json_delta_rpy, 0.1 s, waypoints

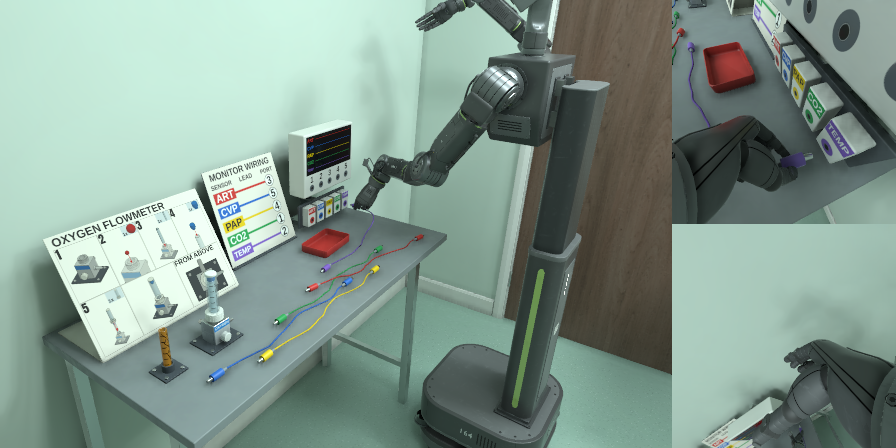R 523 -226 710, 29 90 -34, 82 -41 -40, 81, tips 13 -10 103, 18 89 104, 3 90 105, -11 90 102, -24 88 86. L 589 73 49, 54 -34 -77, 3 -91 42, 4, tips 12 -28 104, 13 -52 105, 5 -38 53, -8 -34 48, -18 -34 44. Base. Camera -407 1519 736, 55 -73 -40, -79 -61 1

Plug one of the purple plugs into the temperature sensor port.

{"right": {"position": {"x": -0.3, "y": 0.5, "z": 0.2}, "rotation": {"roll": 0.0, "pitch": -0.1, "yaw": 0.0}}, "left": {"position": {"x": 7.0, "y": 0.7, "z": -0.3}, "rotation": {"roll": 0.0, "pitch": 0.1, "yaw": 0.0}, "grip": 0.00, "thumb": {"thumb_x": 1.4, "thumb_y": -13.6, "thumb_z": -4.8}, "index": {"index_x": 2.0, "index_y": 13.9, "index_z": -4.9}, "middle": {"middle_x": 0.0, "middle_y": 0.0, "middle_z": -0.1}, "ring": {"ring_x": -0.1, "ring_y": 0.8, "ring_z": 0.7}, "little": {"little_x": 0.3, "little_y": -0.1, "little_z": 0.1}}, "base": {"forward": 0.4, "left": -0.3, "turn_left": 0.0}}
